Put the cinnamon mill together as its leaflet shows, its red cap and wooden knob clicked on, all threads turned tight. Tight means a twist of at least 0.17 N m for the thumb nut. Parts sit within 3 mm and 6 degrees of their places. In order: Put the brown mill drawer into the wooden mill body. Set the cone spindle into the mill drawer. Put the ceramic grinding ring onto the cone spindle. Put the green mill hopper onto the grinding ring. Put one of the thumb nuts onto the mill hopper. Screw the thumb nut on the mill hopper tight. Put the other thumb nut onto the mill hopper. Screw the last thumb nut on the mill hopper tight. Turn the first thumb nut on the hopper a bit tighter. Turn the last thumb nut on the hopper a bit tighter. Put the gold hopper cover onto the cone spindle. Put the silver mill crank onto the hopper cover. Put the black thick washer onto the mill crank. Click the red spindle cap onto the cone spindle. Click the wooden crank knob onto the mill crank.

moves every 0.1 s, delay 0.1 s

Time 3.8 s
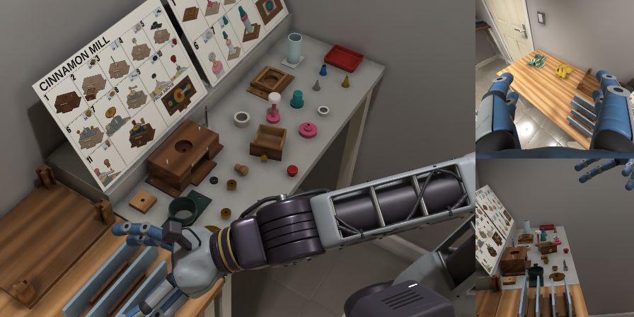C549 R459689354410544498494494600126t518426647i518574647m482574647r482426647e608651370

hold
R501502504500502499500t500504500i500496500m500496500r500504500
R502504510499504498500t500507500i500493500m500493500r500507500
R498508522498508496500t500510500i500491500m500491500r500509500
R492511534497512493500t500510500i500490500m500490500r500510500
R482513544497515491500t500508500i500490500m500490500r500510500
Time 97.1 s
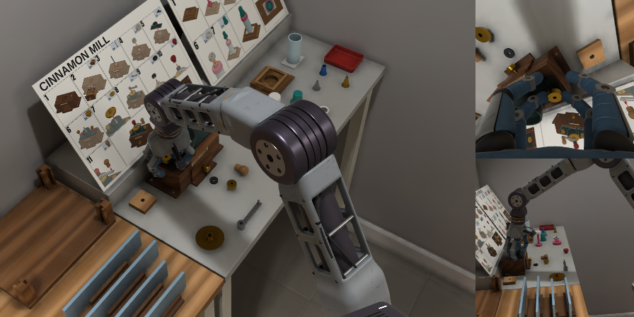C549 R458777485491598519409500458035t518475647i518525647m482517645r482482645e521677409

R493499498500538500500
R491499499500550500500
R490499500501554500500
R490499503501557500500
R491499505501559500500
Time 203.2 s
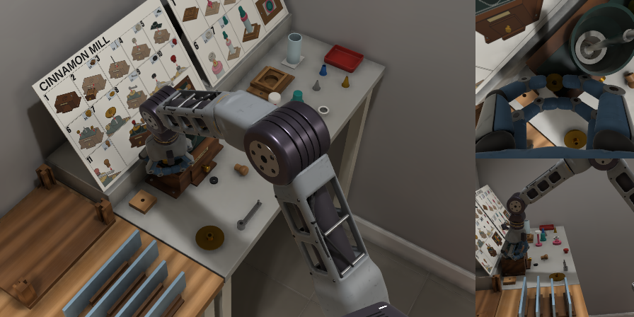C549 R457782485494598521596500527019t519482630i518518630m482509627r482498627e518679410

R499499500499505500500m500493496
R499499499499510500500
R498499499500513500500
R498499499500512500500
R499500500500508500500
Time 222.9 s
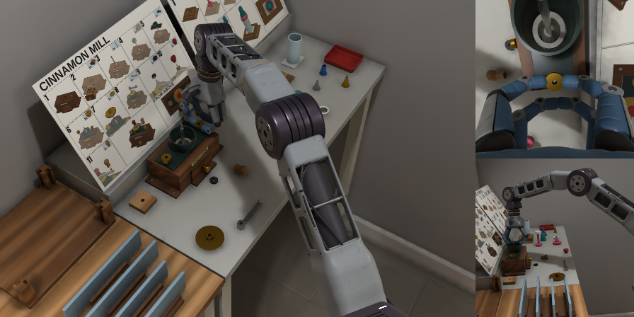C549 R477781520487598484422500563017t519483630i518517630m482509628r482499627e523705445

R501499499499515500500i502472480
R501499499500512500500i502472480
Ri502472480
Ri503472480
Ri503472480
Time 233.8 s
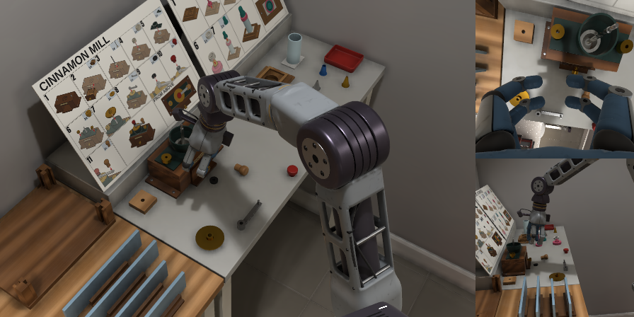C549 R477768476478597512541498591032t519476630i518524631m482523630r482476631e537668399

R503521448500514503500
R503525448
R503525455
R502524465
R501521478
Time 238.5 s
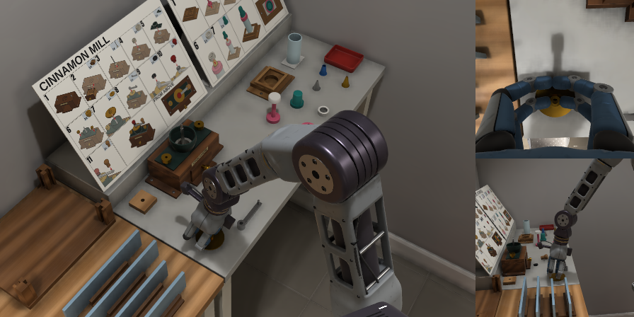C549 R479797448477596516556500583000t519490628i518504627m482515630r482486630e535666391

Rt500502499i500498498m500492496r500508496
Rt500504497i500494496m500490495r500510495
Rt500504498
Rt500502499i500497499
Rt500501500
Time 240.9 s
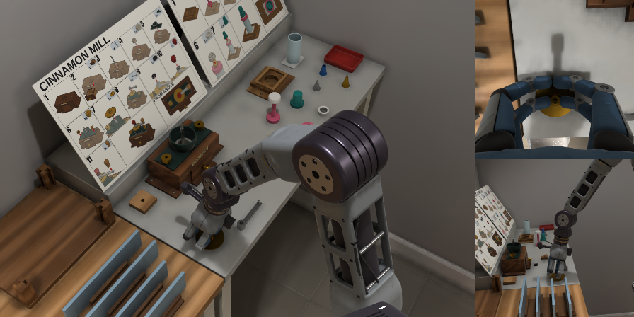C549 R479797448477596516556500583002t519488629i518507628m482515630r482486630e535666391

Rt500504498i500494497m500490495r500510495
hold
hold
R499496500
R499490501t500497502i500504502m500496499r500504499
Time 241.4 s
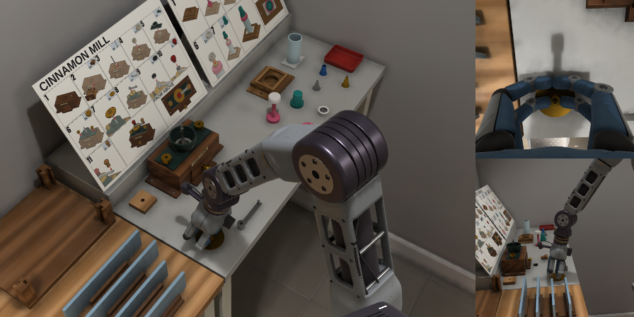C549 R479797448477596516556500583000t519490628i518504627m482515630r482486630e535666391

R499478505500501500500t500496502i500506502m500498499r500502499
R497469511499503500500t500498501i500504501m500496498r500504498
R493461523499505500500t500502499i500498499m500492496r500508496
R489460535500507499500t500504498i500494497m500490495r500510495
R487460544500508499500m500490495r500510495
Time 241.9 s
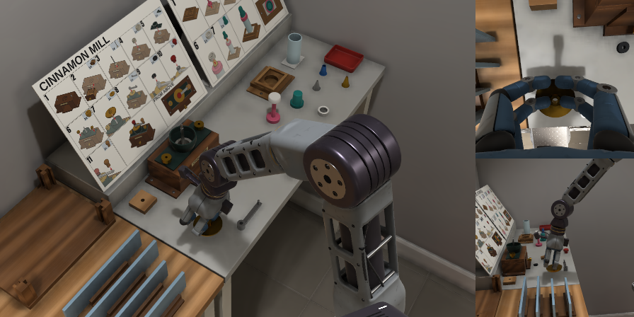C549 R477785452478596516559500581004t519488629i518508628m482515630r482486630e539665388

R486463548500509500500
R486466550500510500500
R485468550501511500500t500497501i500504502m500496498r500504498
R485470551501511500500t500496502i500506503m500498499r500502499
R485471552501511500500t500498501i500504502m500496498r500504498
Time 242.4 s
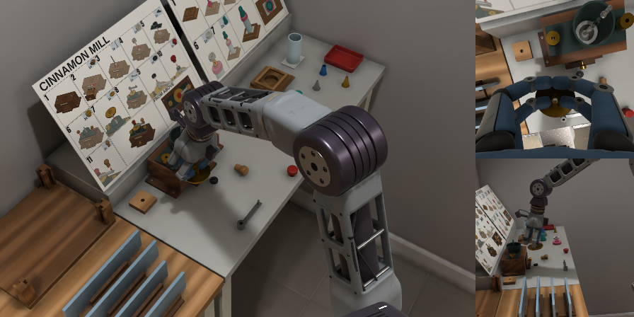C549 R471766477481596519572500570000t519490628i518505627m482515630r482486630e535668396

R485475553501510500500t500502499i500498499m500492496r500508496
R485480551501508500500t500504498i500494497m500490495r500510495
R487489544501506500500r500510495
R490498534501504500500
R494508519
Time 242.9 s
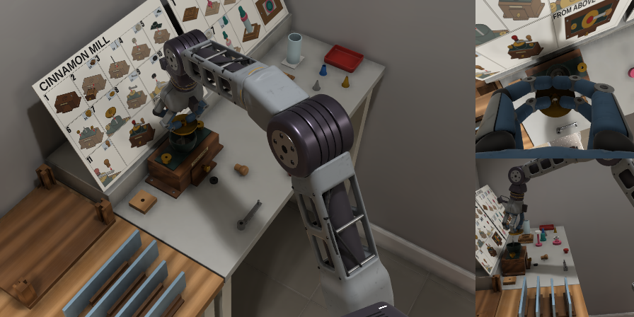C549 R464755502485596522582500558000t519490628i518504627m482515630r482486630e526677412

R498512507t500497501i500504502m500496498r500504498
R500509500t500496502i500505503m500498499r500502499
Rt500498501i500503501m500496498r500504498
Rt500502499i500498498m500492496r500508496
R500500500t500504498i500494497m500490495r500510495
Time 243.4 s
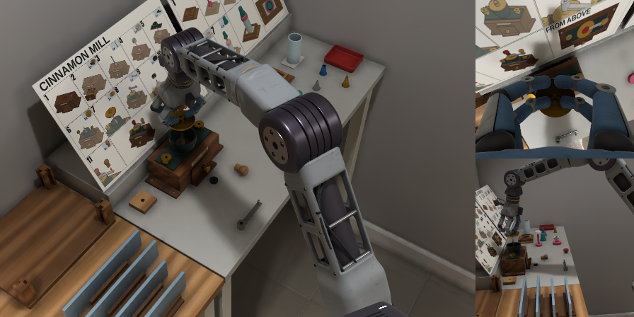C549 R462758507485596523583499556004t519487629i518508629m482515630r482486630e524680416

hold
Ri500497499
R500501499501500502500t500501500i500499500m500491496r500509496
R501501499502500503500t500496502i500506503m500498499r500502499
R501502499502501502500
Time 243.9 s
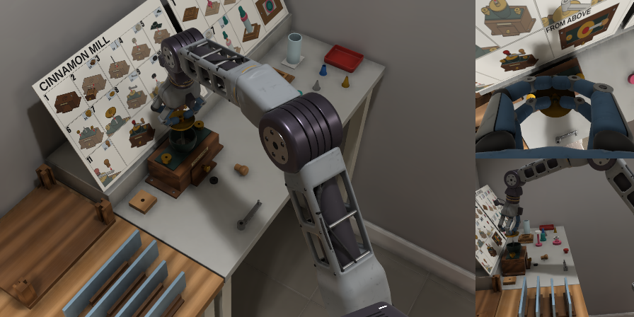C549 R462759507484596524583500556000t519490628i518504626m482515630r482486630e524680416

R500505499t500498501i500504502m500497499r500503499
R500507499t500502499i500497499m500492497r500507497
R500508500t500505498i500494496m500490495r500510495
R500508500t500504498i500494496m500490495r500510495
R500508500i500497498
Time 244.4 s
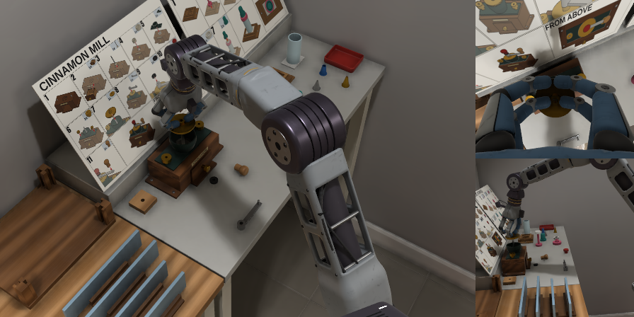C549 R463761507483595526583500556002t519489629i518507628m482515630r482486630e525679415

Rt500500499i500499500m500492496r500509496
R500502500t500496502i500505503m500498499r500502499
hold
Rt500499501i500502501m500495498r500505498
Rt500503498i500496497m500491495r500509495
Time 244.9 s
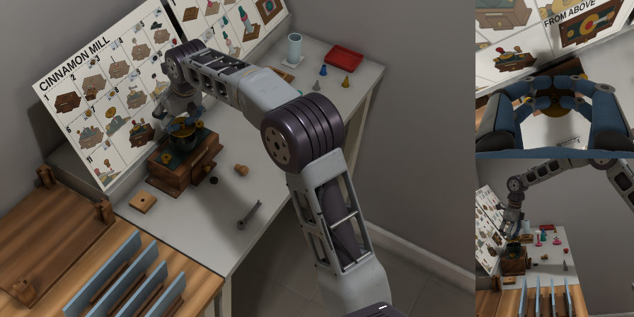C549 R463764507483595526583500556003t519488629i518507628m482515630r482485630e525679416

Rt500504498i500494497m500490495r500510495
Rr500510495
Ri500498499
R500503500t500499501i500501501m500493497r500507497
R500509500t500496502i500506503m500498499r500502499
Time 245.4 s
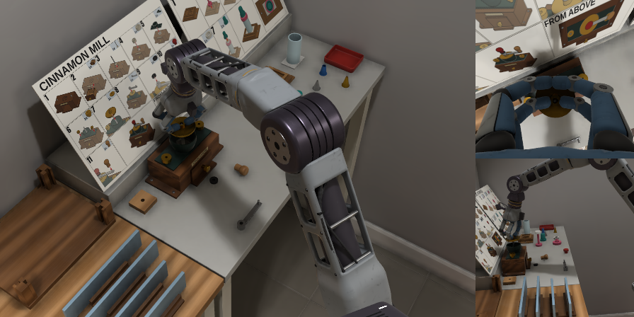C549 R463763507483595526583500556000t519490628i518504626m482515630r482486630e525679416

R500514500500499500500
R500515500t500500499i500501500m500494497r500506497
R500512500t500504498i500494497m500490495r500510495
R500510500t500504498i500494496
R500506500r500510495
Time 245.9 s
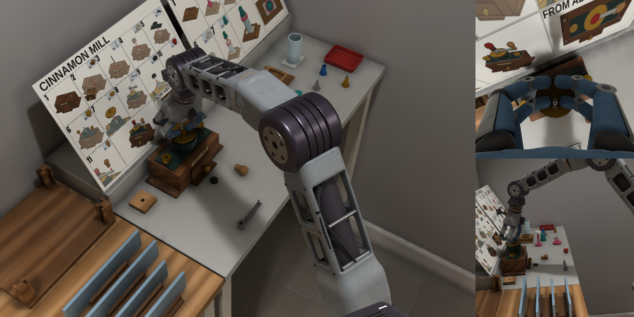C549 R462769507482595526583500556001t519489628i518507628m482515630r482486630e524680417

R500503500i500498499
Rt500497501i500504502m500496498r500504498
Rt500496502i500505503m500498499r500502499
Rt500498501i500503502m500496498r500504498
Rt500499501i500503501m500497499r500503499
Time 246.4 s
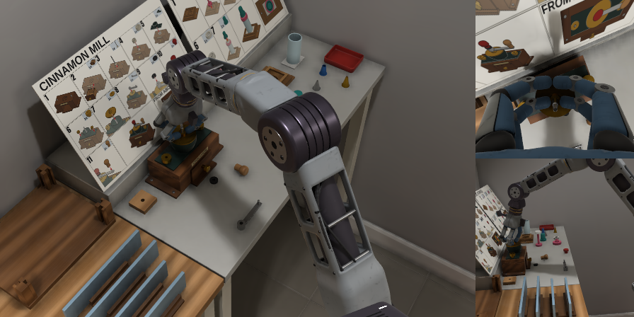C549 R462771507482595526583500556002t519488629i518507628m482515630r482486630e524681417

Rt500495501i500507502m500501500r500498500
Rt500491502i500513502m500506501r500493501
Rt500491502i500513502m500508501r500492501
Rt500494501m500508501r500492501
R500501500m500506500r500494500
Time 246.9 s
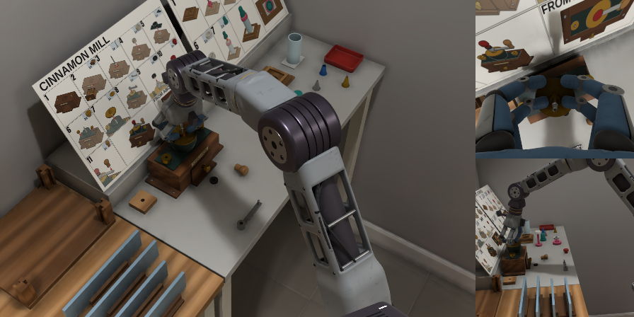C549 R462771507482595526583500556019t519481631i518516630m482518630r482482630e524681417

Rt500499499m500504500r500495500
Rm500503500
hold
hold
R500494500m500501501r500499501
R500483500500499500500
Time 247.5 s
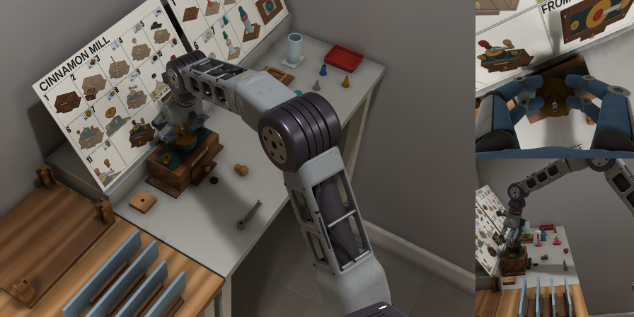C549 R463771507483595525583500556030t519477630i518523631m482525630r482475630e524681417

R507477492501493498500m500499501r500501501
R518482479501483494500m500498500r500502500
R526491470501475492500
R527500469500471491500
R525506471500470491500m500499500r500501500
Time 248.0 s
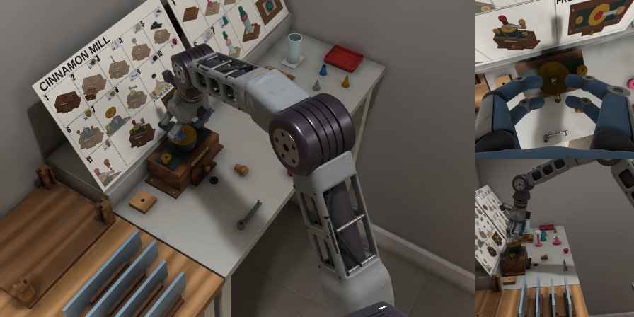C549 R469763500484596523569494572030t519477630i518523631m482524631r482476631e529675410

R523509473500470491500
R522510474499470491500
R521510476499470491500
R520511477499469492500
R520511477499469493500
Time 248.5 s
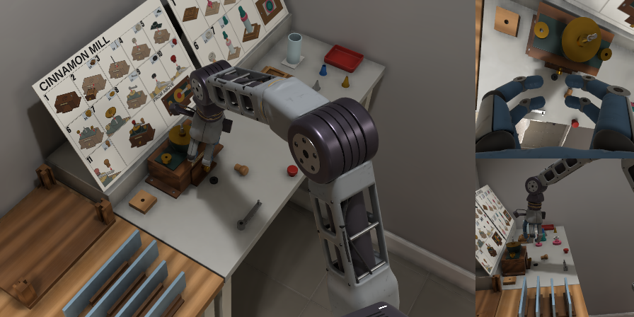C549 R480768485489598516521487597030t519477630i518523631m482523631r482477631e535670402

R520512477498469493500
R519512477498469493500
R519513478497469494500
R520513477497469495500
R521516476497469495500
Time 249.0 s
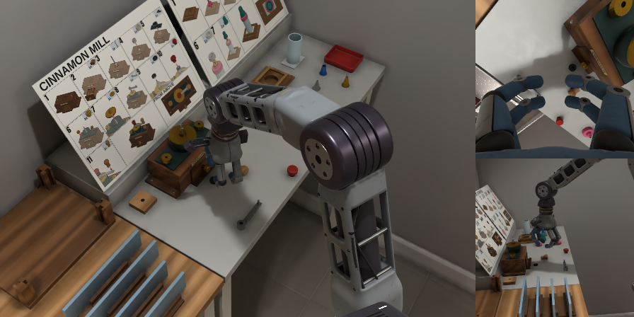C549 R491774473494599509465490593030t519477630i518523631m482523631r482477631e539667397

R522518474497470495500
R522520475497472496500
R521521476497475497500
R516521481497481498500
R509520489498489499500
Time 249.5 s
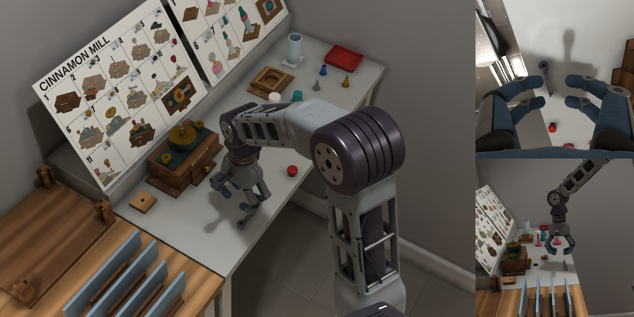C549 R501782462498600502426497567030t519477630i518523631m482523631r482477631e542666394

R504515495499495499500
hold
hold
R499500501500500500500
hold
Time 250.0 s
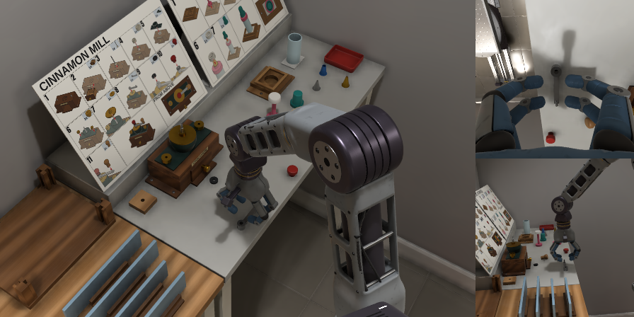C549 R504789457500600500417500555030t519477630i518523631m482523631r482477631e541666395

R499504500
R499512500500499500500
R498519501
R498520501
R499518501
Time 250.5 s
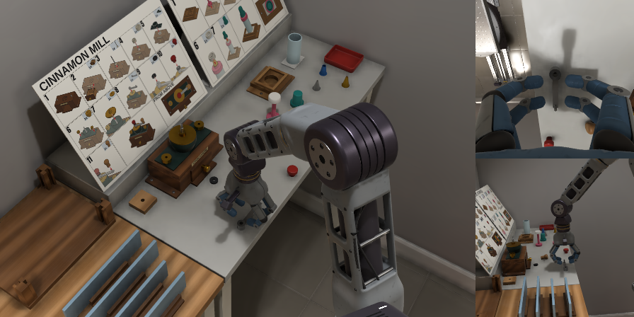C549 R504794457500600500416500554030t519477630i518523631m482523631r482477631e540667398

R500516500
R500512500
R500506500
hold
hold
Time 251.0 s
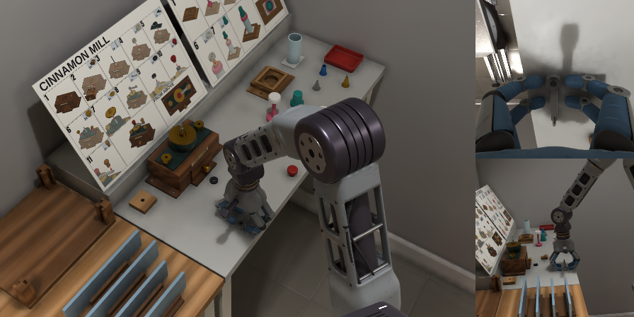C549 R503801458500600500416500554030t519477630i518523631m482523631r482477631e537669402

hold
Rt500503501i500496500m500496500r500504500
Rt500506501i500493500m500493500r500507500
Rt500509500i500493500m500490500r500510500
Rt500509500i500494500m500495500r500505500
Rt500499500i500497500m500495500r500505500
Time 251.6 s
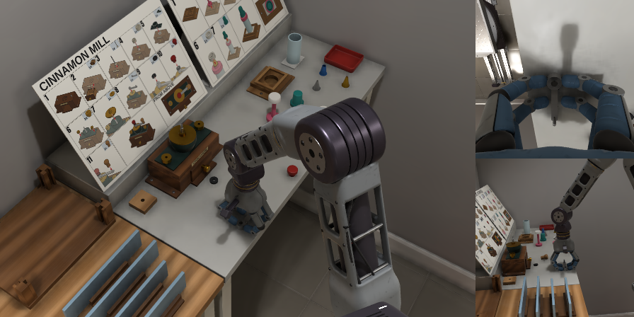C549 R503801458500600500416500554017t519484631i518517631m482516631r482484631e537669402

Rt500498498i500494497m500497498r500503498
Rt500501496i500489493m500493495r500507495
Rt500506495i500487492m500490493r500510493
Ri500490495r500508496
Rt500506497m500492496
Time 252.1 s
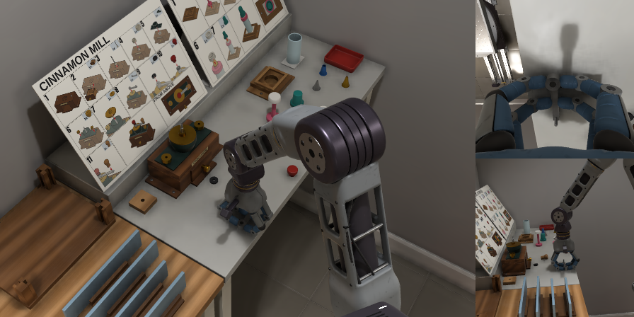C549 R503801458500600500416500554015t519483629i518514629m482511629r482488629e537669402

hold
hold
R500495500
R500489500
R498479503
R494470509
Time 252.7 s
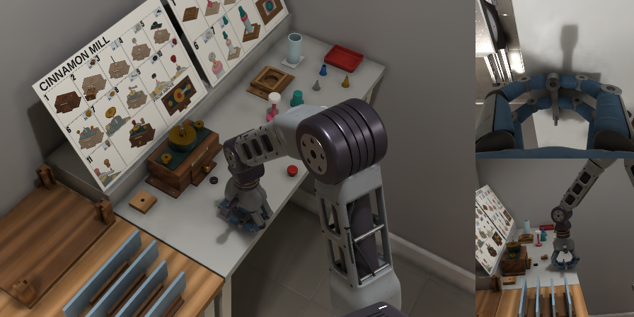C549 R503799458500600500416500554015t519483629i518514630m482511629r482488629e538669401

R486462520
R478459530500501500500
R473461536
R471463539500501500500
R470466541500501500500m500492494
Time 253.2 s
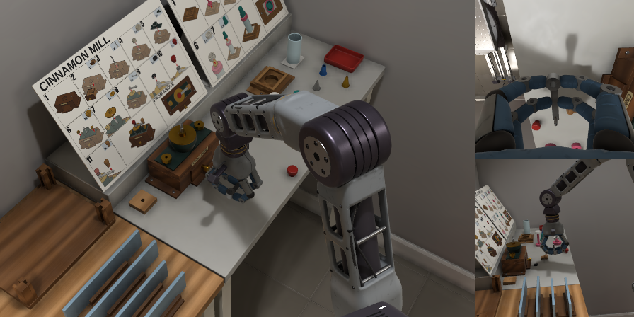C549 R495780469500600500416500555015t519483629i518514630m482511629r482488629e538668400

R469468543500502500500
R468470544
R467472544
R468474544501501500500
R469479542
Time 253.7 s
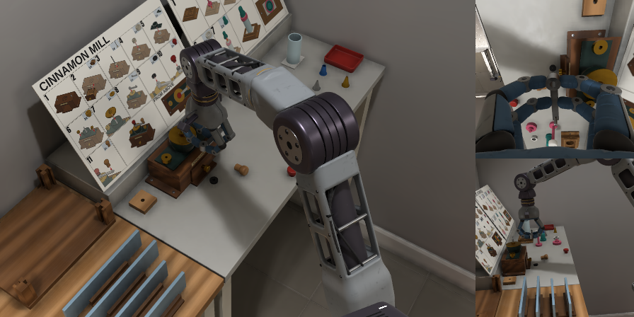C549 R480764491500600499418500557015t519483629i518514630m482511629r482488629e528677414

R473488536
R478499529500501501500
R488507517
R496512507
R500508500501500500500
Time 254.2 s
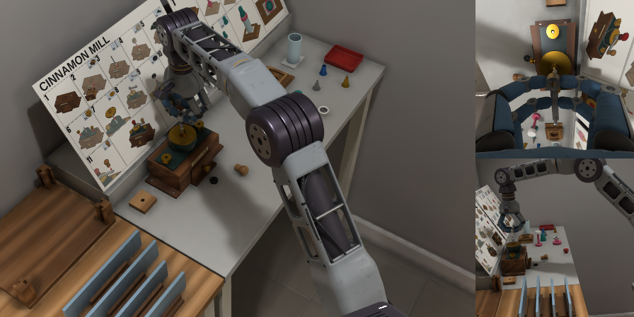C549 R468759507500600499419500558015t519483629i518514630m482511629r482488629e519691428

hold
R500500499
R500500500
hold
R499502500501499499500
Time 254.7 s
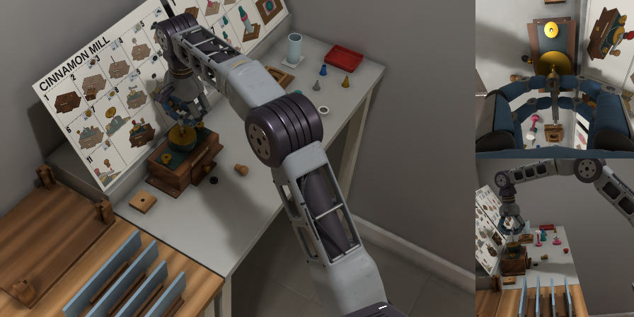C549 R468762507500600500419500558015t519483629i518514630m482511629r482488629e519691428

R499504500502499498500
R499506500
R501506500t500505498m500491494r500507497
R501508500500500499500
R500508500
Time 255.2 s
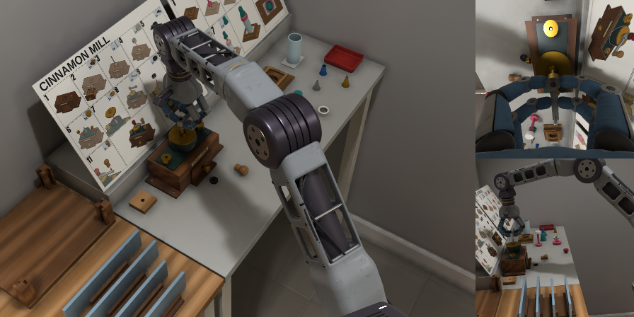C549 R467764508502600502418500557015t519483630i518514630m482511629r482488629e518691428

R499508500
R500506500
hold
hold
hold
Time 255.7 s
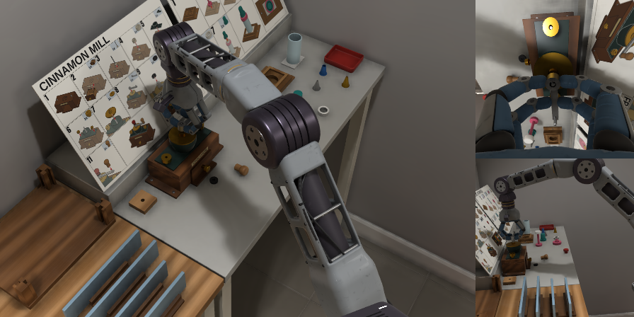C549 R467767508502600502418501557015t519483630i518514630m482511629r482487629e517692429

R500503500
R500506500
R500508499
R501507499
R500504500
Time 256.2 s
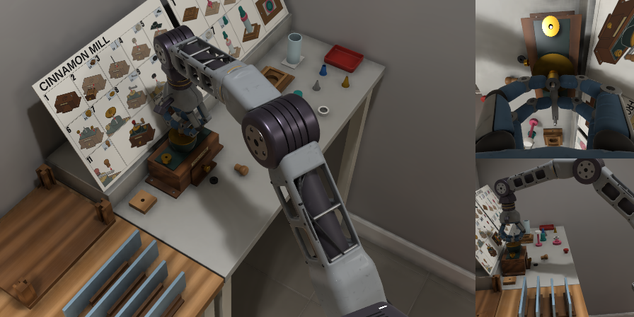C549 R467770507502600502418501557015t519483630i518514630m482511629r482487629e517692429

hold
hold
hold
Rt500503499i500495498m500495497r500504498
Rt500499500i500499500m500499500r500501500
Ri500501500m500501500r500499500
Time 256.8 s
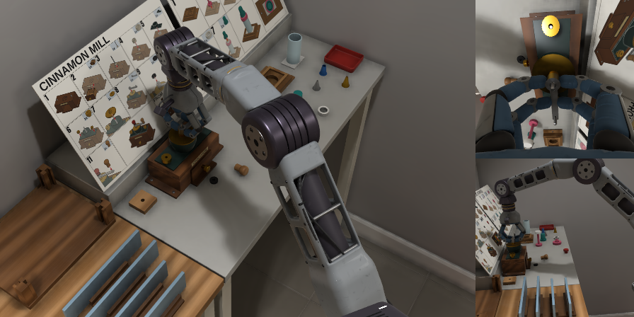C549 R467770507502600502418501557015t519482630i518514630m482511628r482487629e517692429

hold
Rt500499500i500501500m500502500r500498500
Ri500501500m500502500r500498500
Rt500495500i500506500m500506500r500494500
Rt500494500i500508500m500510501r500491500
Rt500496501r500492501
